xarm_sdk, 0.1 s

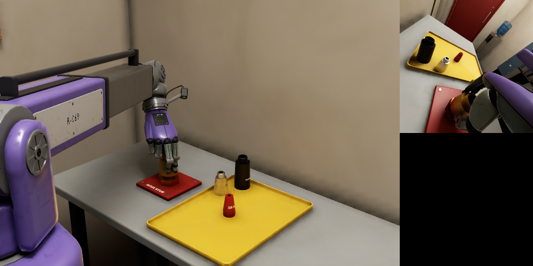R 603 387 863, 0 0 -100, -35 -94 0, 41, tips 15 18 122, 24 73 123, 6 73 123, -8 28 65, -17 31 57. Base. Camera -109 -681 1483, 56 73 -39, 79 -61 -1
arm.set_servo_cartesian([603.5, 387.0, 862.5, 180.0, 0.0, -20.5])
arm.set_gripper_position(372)
arm.move_thumb(15.5, 17.5, 121.6)
arm.move_index(23.7, 73.1, 122.9)
arm.move_middle(5.9, 73.5, 122.9)
arm.move_ring(-7.8, 27.8, 65.1)
arm.move_little(-16.8, 30.8, 56.9)
base.move(0.0, 0.0, 0.0)

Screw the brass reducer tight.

arm.set_servo_cartesian([603.2, 387.9, 862.5, 180.0, 0.2, -20.4])
arm.set_gripper_position(239)
arm.move_thumb(15.5, 25.5, 120.6)
arm.move_index(22.7, 67.1, 123.0)
arm.move_middle(5.9, 68.5, 121.8)
arm.move_ring(-7.9, 27.9, 63.7)
arm.move_little(-16.4, 30.9, 57.5)
base.move(0.2, 0.0, 0.0)
